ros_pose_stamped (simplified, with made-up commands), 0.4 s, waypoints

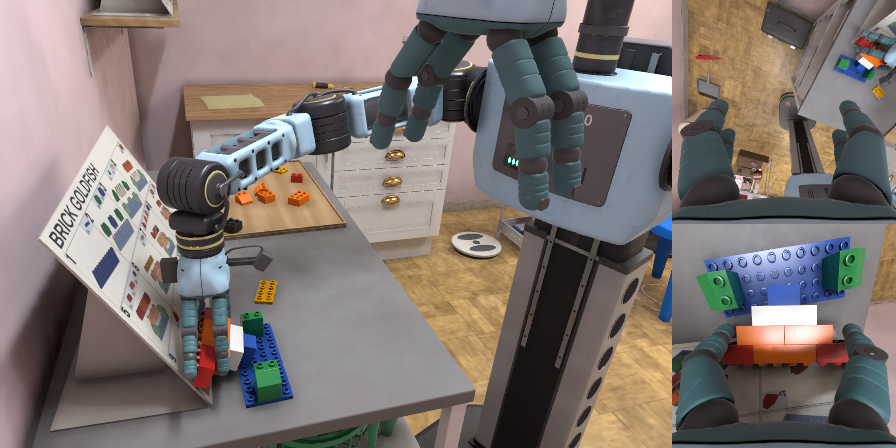R 625 -160 54, 2 10 -100, 46 88 10, 112, tips 19 -60 132, 19 69 130, -19 95 113, -19 -95 113. L 559 165 406, 0 0 -100, 0 -100 0, 112, tips 19 66 131, 19 -66 131, -19 -66 131, -19 66 131. Base. Camera 837 367 511, -56 -69 -45, -79 61 4
right_pose: {position: {x: 0.6250, y: -0.1600, z: 0.0540}, orientation: {x: -0.238, y: -0.970, z: -0.049, w: 0.001}}
right_gripper: {position: 0.1117}
right_thumb: {thumb_x: 0.0187, thumb_y: -0.0598, thumb_z: 0.1320}
right_index: {index_x: 0.0186, index_y: 0.0689, index_z: 0.1301}
right_middle: {middle_x: -0.0186, middle_y: 0.0948, middle_z: 0.1127}
right_ring: {ring_x: -0.0186, ring_y: -0.0947, ring_z: 0.1128}
left_pose: {position: {x: 0.5594, y: 0.1647, z: 0.4059}, orientation: {x: -1.000, y: 0.000, z: 0.001, w: 0.000}}
left_gripper: {position: 0.1117}
left_thumb: {thumb_x: 0.0186, thumb_y: 0.0661, thumb_z: 0.1310}
left_index: {index_x: 0.0186, index_y: -0.0661, index_z: 0.1310}
left_middle: {middle_x: -0.0186, middle_y: -0.0661, middle_z: 0.1310}
left_ring: {ring_x: -0.0186, ring_y: 0.0661, ring_z: 0.1310}
base: {forward: 0.0000, left: 0.0000, turn_left: 0.000}

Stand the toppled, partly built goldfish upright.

right_gripper: {position: 0.1052}
right_thumb: {thumb_x: 0.0187, thumb_y: -0.0538, thumb_z: 0.1326}
right_index: {index_x: 0.0186, index_y: 0.0671, index_z: 0.1305}
right_middle: {middle_x: -0.0186, middle_y: 0.0947, middle_z: 0.1128}
right_ring: {ring_x: -0.0186, ring_y: -0.0946, ring_z: 0.1129}
left_pose: {position: {x: 0.5595, y: 0.1648, z: 0.4059}, orientation: {x: -1.000, y: 0.000, z: 0.001, w: 0.000}}
base: {forward: 0.0000, left: -0.0001, turn_left: 0.000}
